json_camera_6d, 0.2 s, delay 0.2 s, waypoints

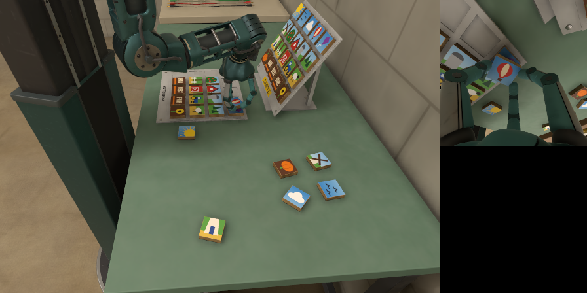R 52 -131 866, 4 78 63, 40 57 -72, 42, tips 0 -52 154, 15 9 152, -16 9 152. Base. Camera 1378, 1 -72 -69
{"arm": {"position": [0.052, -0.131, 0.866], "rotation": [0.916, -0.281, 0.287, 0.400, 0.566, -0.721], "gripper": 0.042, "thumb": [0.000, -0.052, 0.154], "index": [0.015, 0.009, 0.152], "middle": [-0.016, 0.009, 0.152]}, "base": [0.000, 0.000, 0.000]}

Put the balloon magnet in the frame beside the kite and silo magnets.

{"arm": {"position": [0.047, -0.167, 0.915], "rotation": [0.994, -0.026, 0.111, 0.105, 0.576, -0.811], "gripper": 0.027, "thumb": [0.000, -0.046, 0.154], "index": [0.014, 0.008, 0.152], "middle": [-0.017, 0.010, 0.152]}, "base": [0.000, 0.000, 0.000]}
